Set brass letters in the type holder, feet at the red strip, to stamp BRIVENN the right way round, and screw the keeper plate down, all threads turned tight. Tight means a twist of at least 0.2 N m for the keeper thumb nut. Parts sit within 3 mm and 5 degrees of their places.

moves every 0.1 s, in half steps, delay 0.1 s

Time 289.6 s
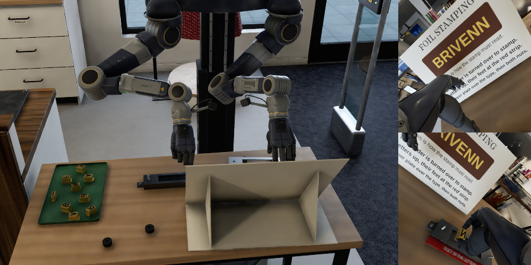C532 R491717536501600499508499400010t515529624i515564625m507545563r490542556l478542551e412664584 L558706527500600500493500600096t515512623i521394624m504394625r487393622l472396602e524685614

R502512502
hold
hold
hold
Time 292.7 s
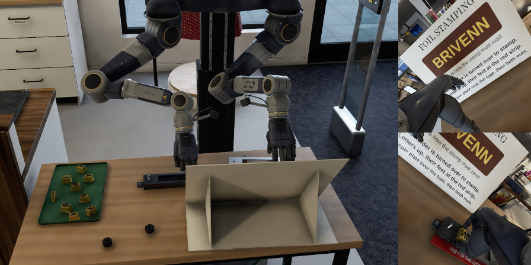C532 R493724536501600500510499400018t515524624i515569625m507544564r490542556l478542551e414667584 L558706527500600500493500600096t515512623i521394624m504394625r487393622l472396602e524685614

Ri500501500m500500505r500500504l501499505
Rm500500505r500499503l501499504
Ri500501500r500500502l501500502
R502496502r500500502l500500502
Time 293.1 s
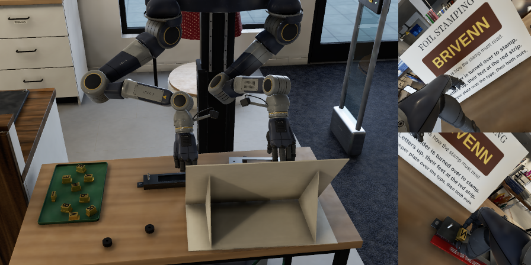C532 R493724536501600500510499400019t515523624i515570625m507543573r490540562l479539557e414667584 L558706527500600500493500600096t515512623i521394624m504394625r487393622l472396602e524685614

R502486502r500500502l500500502
R500474502r500500502
R492454502500504500500r500500502l500500502
R478438500500510500500e486474496
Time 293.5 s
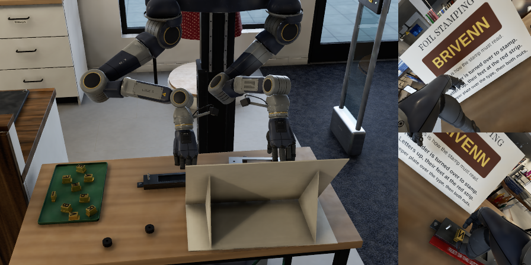C532 R493720536501600500509499400019t515523624i515571625m507543574r490540565l478539559e414666584 L558706527500600500493500600096t515512623i521394624m504394625r487393622l472396602e524685614

R452442497500520502500l501500501e476472512
R426456493500530502500e470478534
R404474491500540500500e465484554
R392488491500546500500e467490564
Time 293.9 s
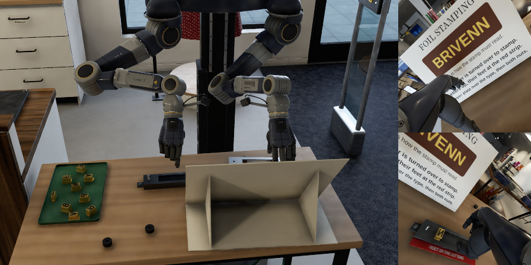C532 R480709535501600499491499400019t515523624i515571625m507544574r490540566l479539560e409661588 L558706527500600500493500600096t515512623i521394624m504394625r487393622l472396602e524685614

R388496491500546502500e473494564
R386498489500546502500e479494558
R386498487500548502500e485496550
R386498489500548502500e489496542
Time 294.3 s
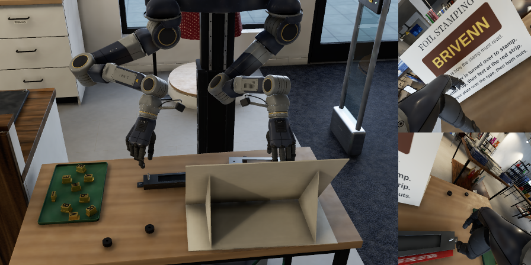C532 R454708532500600499456499410019t515523624i515571625m507544574r490540566l479539560e402659602 L558706527500600500493500600096t515512623i521394624m504394625r487393622l472396602e524685613

R388498489500546500500e492496536
R388498489500546500500e496498526
R386498491500548502500e498498516
R386500491500548502500e498498510
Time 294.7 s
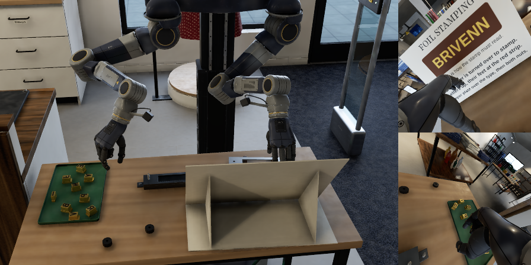C532 R428708529500600500427500432019t515523624i515571625m507544574r490540566l479539560e400659611 L558705527500600500493500600096t515512623i521394624m504394625r487393622l472396602e524685613

R390506489500546502500
R396514491500544502500
R420532493500534500500e504508492
R448546495500522500500
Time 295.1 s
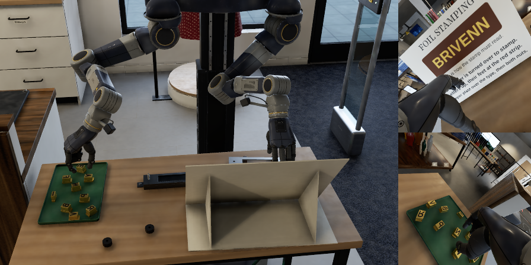C532 R404711527500600500408500461019t515523624i515571625m507544574r490540566l479539560e401660612 L558706527500600500493500600096t515512623i521394624m504394625r487393622l472396602e524685613

R474546498500510502500
R492536500500504502500
R500522502
R502510502
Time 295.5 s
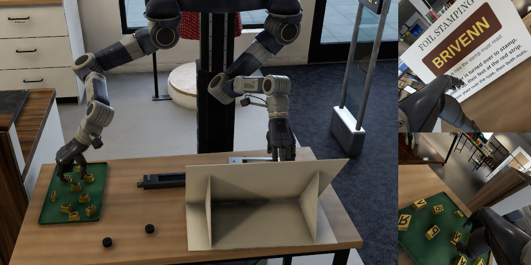C532 R399720526500600501405500468019t515523624i515571625m507544574r490540566l479539560e402663610 L558706527500600500493500600096t515512623i521394624m504394625r487393622l472396602e524685613

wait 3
R502498502
hold
hold
R504512504498500500500
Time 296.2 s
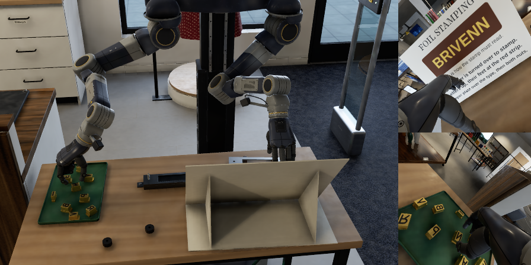C532 R399721526500600500405500468019t515523624i515571625m507544574r490540566l479539560e403664610 L558706527500600500493500600096t515512623i521394624m504394625r487393622l472396602e524685613

R504524504
R502524502
R504518502e502502496
R504508502
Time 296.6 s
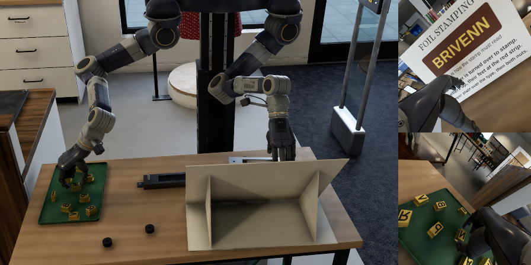C532 R399726526500600500405500468019t515523624i515571625m507544574r490540566l479539560e404666611 L558705527500600500493500600096t515512623i521394624m504394625r487393622l472396602e524685613

R502500502
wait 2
Rt501504500i500496500
hold
Rt500504500
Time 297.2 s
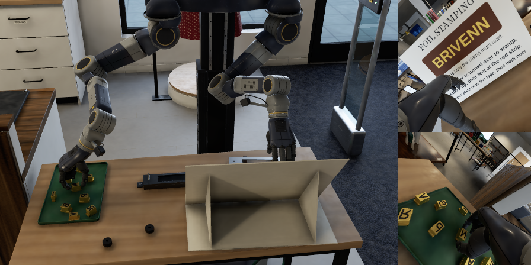C532 R399727526500600500405500468017t515525624i515569625m507544574r490540566l479539560e404666611 L558706527500600500493500600096t515512623i521394624m504394625r487393622l472396602e524685613

Rt500503500i500496500
Rt500503500
Rt500503500i500496500
Rt500501500i500498500
Rt500506498i501493498m500500499r500500498l500500498
Rt501512497i502488497m500500497r500500497
Rt501513496i502487496l501500497
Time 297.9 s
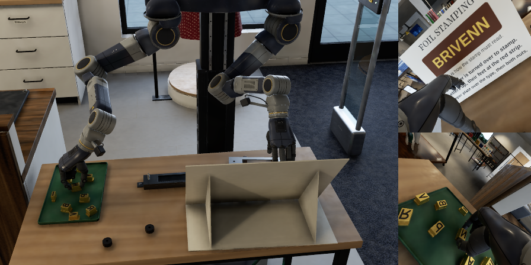C532 R399727526500600500405500468011t515528624i515565625m507544573r490540566l479539559e404666611 L558706527500600500493500600096t515512623i521394624m504394625r487393622l472396602e524685613

Rt501514496i502487496m500500497r500500497
Rm500500497r500500497l501500497
Rm500500497
Rm500500497r500500497l500500498
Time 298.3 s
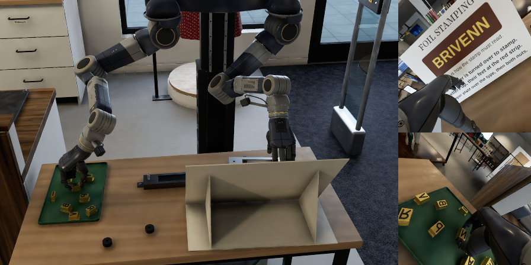C532 R399727526500600500405500468010t515529624i516564625m507544569r490540561l479539556e404666611 L558706527500600500493500600096t515512623i521394624m504394625r487393622l472396602e524685613

Rm500500497r500501497l500500498
R502492502
R502482502m500500497r500501498l500501498
R502462502
